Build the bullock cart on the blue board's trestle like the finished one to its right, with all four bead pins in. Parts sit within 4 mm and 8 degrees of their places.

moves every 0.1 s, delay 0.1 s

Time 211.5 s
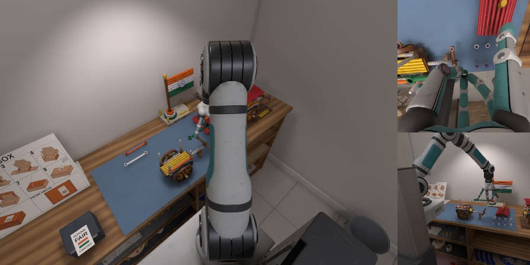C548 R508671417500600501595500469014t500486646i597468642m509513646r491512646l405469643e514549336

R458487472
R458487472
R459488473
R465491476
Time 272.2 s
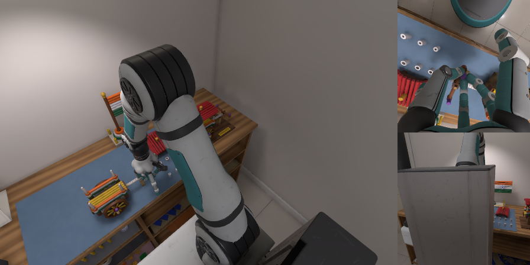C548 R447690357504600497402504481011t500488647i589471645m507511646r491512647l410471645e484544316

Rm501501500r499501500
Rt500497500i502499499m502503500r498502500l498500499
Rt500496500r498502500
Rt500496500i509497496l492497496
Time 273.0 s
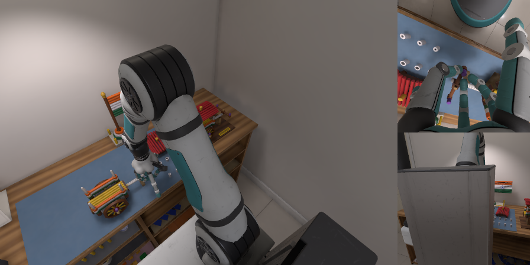C548 R446691357504600497402504481019t500483647i605466636m510514646r489515647l397467637e484544317

Rl493498494
Ri503499497l495499496
hold
R502496499i501500499
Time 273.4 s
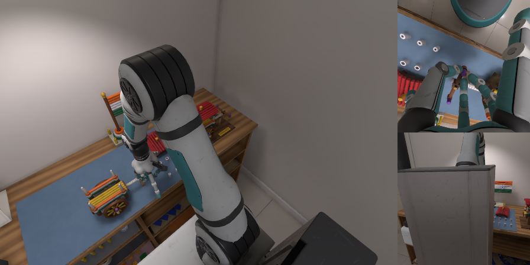C548 R446691357504600497402504481018t500483647i611464631m510514646r490514647l387464629e484544317

R502488499i503499497
R501481501500499500500
R500479506500497501500
R500482513500495501500t500499500m501501500r499501500
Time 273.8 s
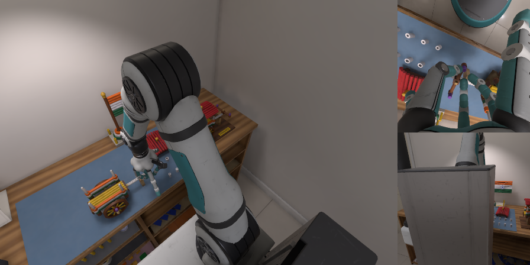C548 R446685357504600497402504480018t500483647i611464631m510514646r490514647l387464629e487542314

R500490523500491500500
R499497533500486501500t500499500
R498501541500482501500
R497502547500480501500t500499500m501501501r499501500
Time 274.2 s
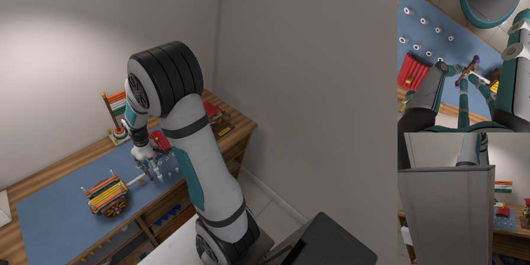C548 R445682371503600498408502460021t500481647i612464630m511515646r489515647l387464629e487544319

R497503550500479501500
R498503550501478502500t500499500m501502500r499501500
R498503549501478502500t500499500m501501500
R497503549501478501500t500498500m501501500r499501500
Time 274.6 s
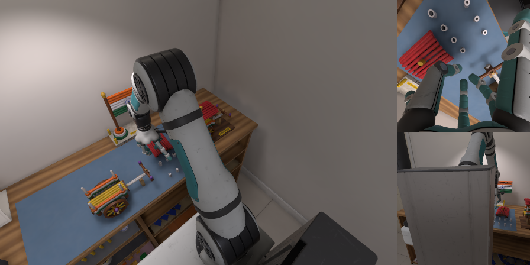C548 R443683393502600498426500432024t500480647i612464630m512516647r488516647l387464629e485553331

R497503549501479501500t500499500
R497503547501480501500t500499500m501501500r499501500
R498503540501482501500
R498506532501486501500
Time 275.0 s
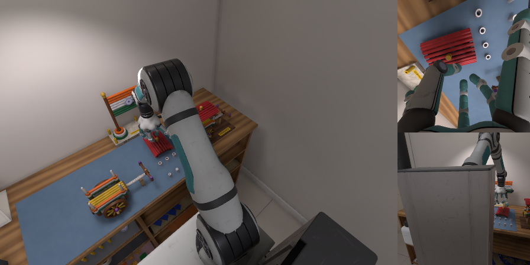C548 R441685412501600499448500415026t500479647i612464630m512517647r488517647l387464629e483561340

R499513521501490501500
R500518512501494501500
R500517505
R501513501
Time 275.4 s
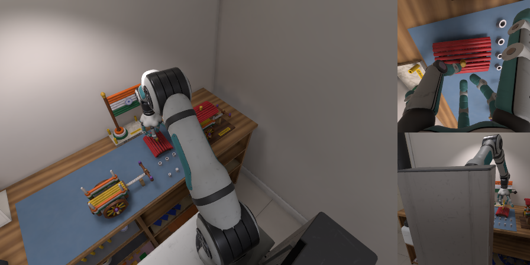C548 R441692420500600500460500408027t500479647i612464630m513517647r487517647l387464629e481571347

R501507499
hold
hold
hold
hold
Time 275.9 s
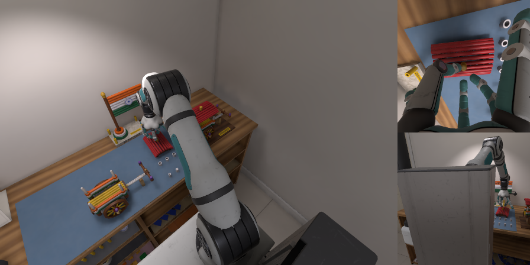C548 R441694421500600500460500409027t500479647i612464630m513517647r487517647l387464629e481572348

hold
R501507500
R501515501
R501517501
R501515500t500502500i501500499m499499500r501499500
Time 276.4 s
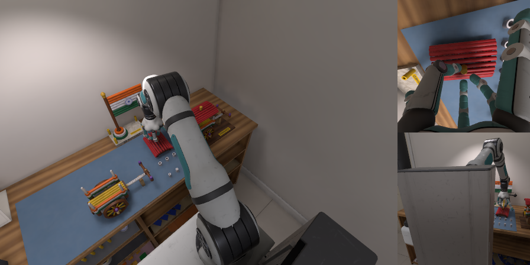C548 R441700421500600500460500409027t500479647i612464630m513517647r487517647l387464629e480576350

R501509499t500505500m497496500r503496500
R501504499t500505500
Rt500505500m497496500r503496500
R501500499t500505500m497496500r503496500
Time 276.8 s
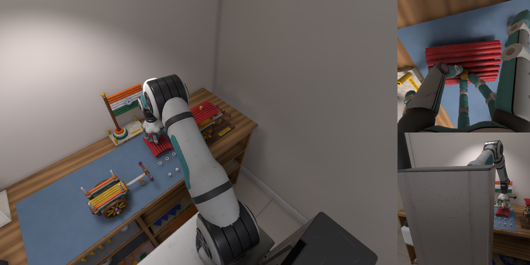C548 R441703421500600500460500409018t500484647i611464631m510514647r490514647l387464629e480577350

Rt500505500m497496500r503496500
Rt500500499m499499500r504495500
Rt500503498m498497498r502498498
Rt500509495i500500499m495493495r504495495l502500502
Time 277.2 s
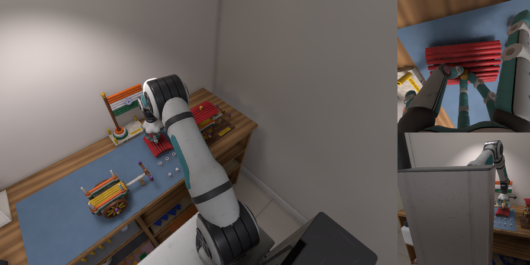C548 R441703421500600500460500409013t500485647i611464631m509512648r492511648l387464629e480577350

R501498500t500512494i497501503m494492495r505494495l506501505
R501490500i494502505l506502505
R501479499i494502505l506502505
R501470498i495502504m494491495l506502505
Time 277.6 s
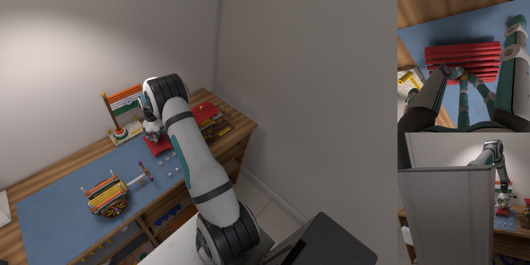C548 R441700421500600500460500409011t500487646i606466636m509512647r492511647l393465634e480576350

R500463497500501500500i496501503m494491494r505493495l506502505
R497458492500504500500t500511494i497501502m493490493r506492494l506502504
R493456484500508500500t500512493m493489493r507491494
R488460473500513500500t500513493i499500501m493489493l503501502
